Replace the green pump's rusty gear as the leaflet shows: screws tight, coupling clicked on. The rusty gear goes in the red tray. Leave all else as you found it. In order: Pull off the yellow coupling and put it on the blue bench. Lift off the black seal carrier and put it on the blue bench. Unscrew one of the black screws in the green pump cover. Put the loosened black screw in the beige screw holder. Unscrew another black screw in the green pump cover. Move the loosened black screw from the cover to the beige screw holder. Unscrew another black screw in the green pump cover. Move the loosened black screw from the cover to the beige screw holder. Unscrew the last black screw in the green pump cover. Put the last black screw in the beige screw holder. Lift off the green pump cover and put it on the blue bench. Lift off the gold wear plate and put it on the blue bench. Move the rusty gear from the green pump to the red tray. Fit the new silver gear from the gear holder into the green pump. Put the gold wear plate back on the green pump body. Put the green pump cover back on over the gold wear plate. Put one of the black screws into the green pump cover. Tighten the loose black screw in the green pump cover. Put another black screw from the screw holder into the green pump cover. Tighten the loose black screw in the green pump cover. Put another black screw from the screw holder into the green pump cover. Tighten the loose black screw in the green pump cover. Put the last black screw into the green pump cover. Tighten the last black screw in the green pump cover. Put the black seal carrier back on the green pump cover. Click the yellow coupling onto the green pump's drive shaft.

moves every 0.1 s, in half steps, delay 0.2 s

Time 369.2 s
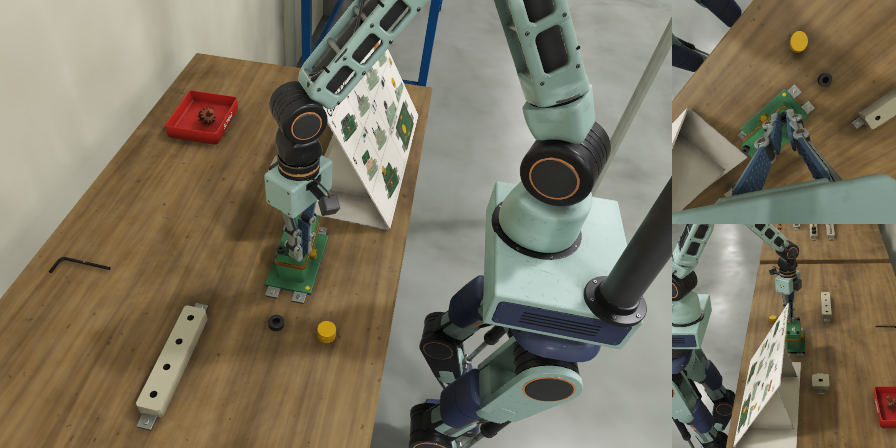C546 R493678410500600500422500437011e555549430

R500500500500604500500
R500500500500604500500
R500500500500604500500
R500502500500606500500
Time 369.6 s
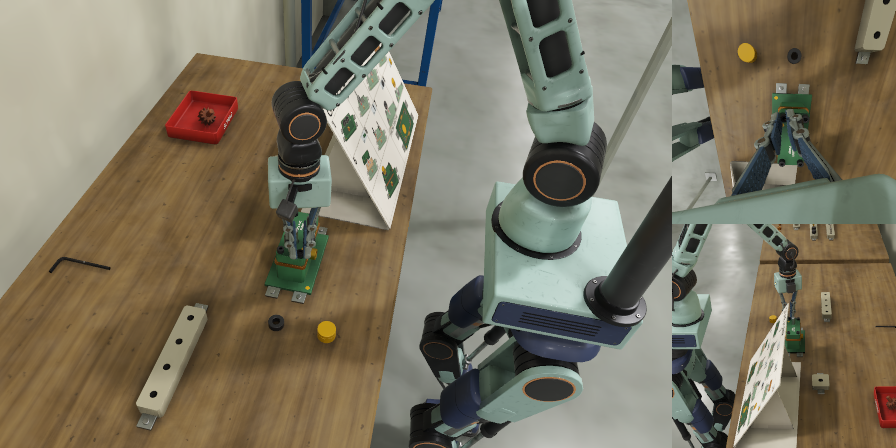C546 R493678410500600500401500511011e555547424

R500502500498604499500
R502502501498606499500
R502502501500604500500
R502502501500602500500
